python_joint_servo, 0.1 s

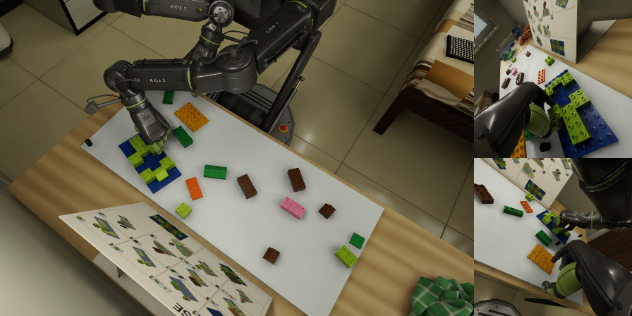R joints 91 4 -96 125 57 -106 123, 332 43 93, 0 0 -100, 100 -9 0, 28, tips 15 17 125, 15 77 125, 6 43 74, -10 40 66, -21 39 59. L joints 86 -4 -101 58 66 -107 136, 549 33 35, 0 1 -100, -26 -97 -1, 14, tips 15 -27 124, 15 -66 125, 7 -45 63, -10 -43 56, -22 -42 51. Torso joints 314. Base. Camera 808 480 877, -39 -25 -89, -58 81 3
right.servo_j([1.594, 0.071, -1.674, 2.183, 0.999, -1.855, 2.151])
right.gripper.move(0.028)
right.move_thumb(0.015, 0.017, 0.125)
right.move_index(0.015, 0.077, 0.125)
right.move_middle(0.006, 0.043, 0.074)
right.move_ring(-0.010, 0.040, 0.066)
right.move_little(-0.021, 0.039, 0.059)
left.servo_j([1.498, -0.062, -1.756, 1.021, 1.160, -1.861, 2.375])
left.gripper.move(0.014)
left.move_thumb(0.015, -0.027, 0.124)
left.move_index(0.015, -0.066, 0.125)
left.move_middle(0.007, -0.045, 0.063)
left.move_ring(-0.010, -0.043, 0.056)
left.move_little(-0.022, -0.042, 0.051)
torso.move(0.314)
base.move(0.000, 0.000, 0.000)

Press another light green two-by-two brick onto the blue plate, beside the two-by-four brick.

right.servo_j([1.594, 0.072, -1.673, 2.181, 0.999, -1.853, 2.149])
right.move_thumb(0.015, 0.017, 0.124)
right.move_index(0.015, 0.076, 0.125)
left.servo_j([1.482, -0.067, -1.761, 1.008, 1.155, -1.850, 2.374])
left.gripper.move(0.000)
left.move_thumb(0.020, -0.061, 0.110)
left.move_index(0.021, -0.033, 0.110)
left.move_ring(-0.010, -0.044, 0.055)
left.move_little(-0.021, -0.042, 0.050)
